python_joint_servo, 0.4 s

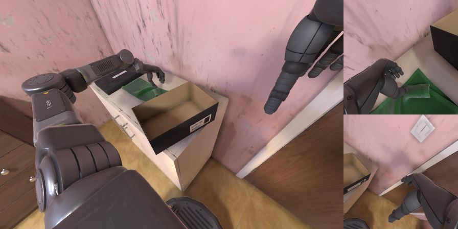R joints 141 11 -79 104 -83 100 -86, 366 52 343, 0 0 -100, 100 0 0, 96, tips 15 -12 123, 21 106 124, 4 106 125, -13 107 122, -28 104 102. L joints -33 91 34 80 119 -45 -31, 489 564 59, 9 -14 -99, -98 17 -12, 33, tips 15 -24 124, 21 -72 125, 4 -71 125, -13 -72 122, -28 -75 109. Torso joints 185. Camera 131 60 483, 41 50 -76, 68 -72 -11
right.servo_j([2.455, 0.185, -1.377, 1.812, -1.443, 1.751, -1.495])
right.gripper.move(0.096)
right.move_thumb(0.015, -0.012, 0.123)
right.move_index(0.021, 0.106, 0.124)
right.move_middle(0.004, 0.106, 0.125)
right.move_ring(-0.013, 0.107, 0.122)
right.move_little(-0.028, 0.104, 0.102)
left.servo_j([-0.569, 1.585, 0.597, 1.390, 2.082, -0.794, -0.539])
left.gripper.move(0.033)
left.move_thumb(0.015, -0.024, 0.124)
left.move_index(0.021, -0.072, 0.125)
left.move_middle(0.004, -0.071, 0.125)
left.move_ring(-0.013, -0.072, 0.122)
left.move_little(-0.028, -0.075, 0.109)
torso.move(0.185)

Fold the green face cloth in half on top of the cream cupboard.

left.servo_j([-0.477, 1.333, 0.695, 1.503, 2.064, -0.909, -0.836])
left.gripper.move(0.029)
left.move_index(0.021, -0.068, 0.124)
left.move_middle(0.004, -0.069, 0.126)
left.move_ring(-0.013, -0.070, 0.122)
left.move_little(-0.028, -0.072, 0.109)
